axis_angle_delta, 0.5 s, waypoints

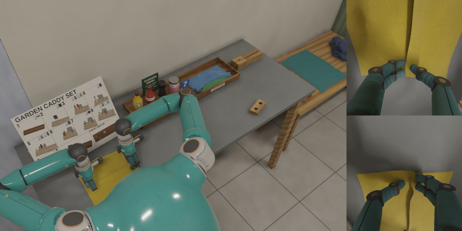R 372 -105 837, -3 1 -100, -100 -2 3, 21, tips 0 -7 144, 12 31 147, -12 31 146. L 370 92 836, -1 -1 -100, -100 0 1, 8, tips 0 21 145, 12 -5 145, -12 -4 145. Base. Camera -420 228 2074, 54 -39 -74, -59 -81 0

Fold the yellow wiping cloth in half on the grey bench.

right position: 0.1 -0.1 -0.4; rotation: -0.96 -0.27 0.06 0.2; gripper: 4.0; thumb: 0.0 -0.2 0.1; index: 0.0 1.7 0.0; middle: 0.0 2.1 0.0
left position: 0.0 0.1 -0.4; rotation: 0.91 0.40 0.14 0.1; gripper: 2.1; thumb: 0.0 0.9 0.3; index: 0.0 -0.3 0.1; middle: 0.0 -0.4 0.2
base: 0.0 0.0 0.0
